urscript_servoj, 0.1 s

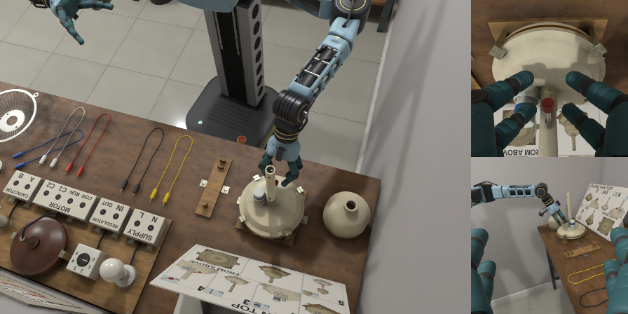R joints 16 37 7 124 118 -74 57, 400 -123 1158, 10 99 -7, 99 -11 -13, 112, tips 19 -66 131, 19 66 131, -19 66 131, -19 -66 131. L joints 51 86 -57 96 79 -62 -71, 507 497 922, 40 5 -91, -13 99 0, 29, tips 19 23 131, 19 -23 131, -19 -21 131, -19 21 131. Torso joints 683. Base. Camera 883 671 1852, -36 -29 -89, -47 88 -10
servoj([0.2767, 0.6523, 0.1196, 2.1592, 2.0614, -1.2965, 0.9916]) # right
rq_move(0) # right
set_thumb([0.019, -0.066, 0.131]) # right
set_index([0.019, 0.066, 0.131]) # right
set_middle([-0.019, 0.066, 0.131]) # right
set_ring([-0.019, -0.066, 0.131]) # right
servoj([0.8945, 1.4990, -0.9980, 1.6777, 1.3785, -1.0738, -1.2366]) # left
rq_move(188) # left
set_thumb([0.019, 0.023, 0.131]) # left
set_index([0.019, -0.023, 0.131]) # left
set_middle([-0.019, -0.021, 0.131]) # left
set_ring([-0.019, 0.021, 0.131]) # left
set_torso([0.683])
set_base([0.000, 0.000, 0.0000])

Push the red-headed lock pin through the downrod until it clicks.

servoj([0.8919, 1.5266, -0.9974, 1.7056, 1.3943, -1.1201, -1.2138]) # left
rq_move(191) # left
set_thumb([0.019, 0.023, 0.130]) # left
set_index([0.019, -0.022, 0.131]) # left
